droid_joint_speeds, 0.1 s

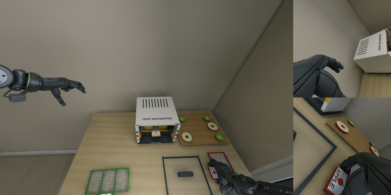R joints -9 83 -60 113 -31 -32 114, 279 -386 14, 0 0 -100, 100 -1 0, 76, tips 12 -5 104, 20 83 106, 5 84 105, -8 34 55, -18 33 50. L joints 92 83 -79 111 111 -56 -21, 482 296 422, 14 -15 -98, -68 70 -21, 77, tips 13 6 104, 20 -84 105, 5 -84 105, -8 -33 55, -18 -33 50. Torso joints 921. Base. Camera 136 -3 718, 74 -3 -67, -4 -100 0

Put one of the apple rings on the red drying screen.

[0.21, 0.22, 0.13, 0.37, 0.72, -0.05, -0.55, 0.05, 0.000, 0.000, 0.000, 0.000, 0.000, 0.000, 0.000, 0.000, 0.000, 0.000, 0.000, 0.000, 0.000, 0.000, 0.000, 0.00, 0.00, 0.00, 0.00, 0.00, 0.00, 0.00, 0.05, 0.000, 0.000, 0.000, 0.000, 0.000, 0.000, 0.000, 0.000, 0.000, 0.000, 0.000, 0.000, 0.000, 0.000, 0.000, 0.000, 0.000, 0.000, 0.00]
